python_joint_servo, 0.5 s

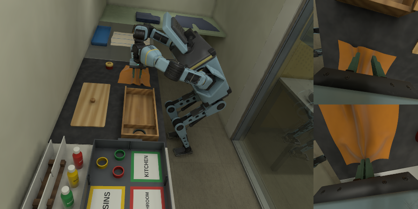R joints 143 36 -82 105 106 -102 -7, 495 -151 77, 0 0 -100, 98 -20 0, 2. L joints 154 20 -101 88 -65 89 -36, 541 68 72, 0 0 -100, 98 -20 0, 34. Torso joints 220. Base. Camera 840 1325 874, -28 -73 -62, -96 25 14
right.servo_j([2.490, 0.635, -1.437, 1.839, 1.848, -1.781, -0.124])
right.gripper.move(0.002)
left.servo_j([2.691, 0.346, -1.769, 1.538, -1.141, 1.553, -0.628])
left.gripper.move(0.034)
torso.move(0.220)
base.move(0.000, 0.000, 0.000)

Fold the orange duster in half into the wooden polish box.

right.gripper.move(0.004)
left.servo_j([2.612, 0.328, -1.802, 1.577, -1.212, 1.470, -0.585])
